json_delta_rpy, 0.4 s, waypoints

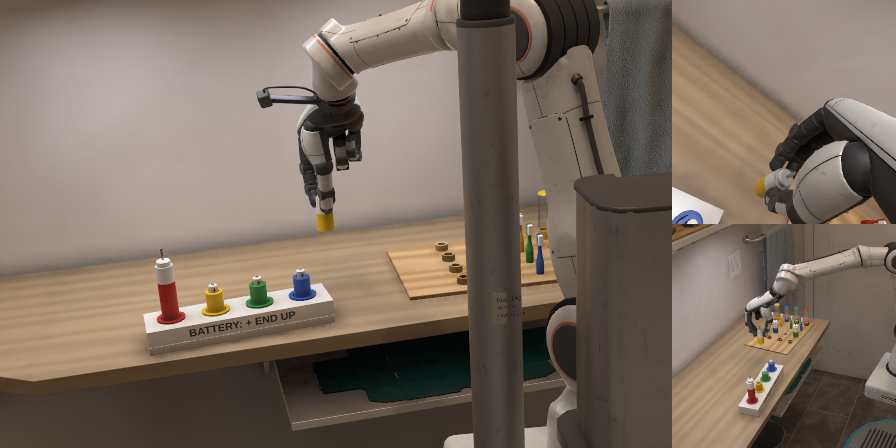R 620 311 179, 0 -1 -100, 99 14 0, 19, tips 22 45 176, 34 86 177, 9 85 178, -14 61 80, -31 60 72. Camera -914 320 639, 95 -2 -31, -4 -100 -8

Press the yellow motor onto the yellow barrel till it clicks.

{"arm": {"position": {"x": -74.4, "y": 127.7, "z": 10.6}, "rotation": {"roll": 0.4, "pitch": 0.3, "yaw": 14.7}, "grip": 0.04, "thumb": {"thumb_x": 0.0, "thumb_y": 10.7, "thumb_z": -2.9}, "index": {"index_x": -0.7, "index_y": -4.1, "index_z": -1.3}, "middle": {"middle_x": -0.3, "middle_y": -6.8, "middle_z": -2.8}, "ring": {"ring_x": -0.7, "ring_y": -0.2, "ring_z": 0.1}, "little": {"little_x": 0.6, "little_y": 0.0, "little_z": -0.1}}}
